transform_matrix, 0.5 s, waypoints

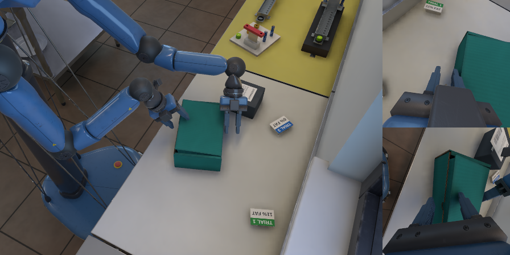R 472 -5 942, 47 18 -86, 81 30 51, 58. L 670 -9 922, 7 -66 -75, -100 -10 0, 29. Base. Camera 613 -728 1900, -8 59 -81, 99 13 0
right matrix: -0.350 0.807 0.475 0.472 0.937 0.299 0.182 -0.005 0.005 0.509 -0.861 0.942; gripper: 0.058
left matrix: 0.072 -0.995 0.066 0.670 -0.742 -0.098 -0.663 -0.009 0.666 -0.002 -0.746 0.922; gripper: 0.029
base: 0.000 0.000 0.000

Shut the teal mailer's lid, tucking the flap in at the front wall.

right matrix: -0.351 0.809 0.472 0.471 0.937 0.300 0.181 -0.005 0.005 0.505 -0.863 0.923
left matrix: 0.072 -0.995 0.067 0.670 -0.742 -0.098 -0.663 -0.009 0.667 -0.002 -0.745 0.922; gripper: 0.030
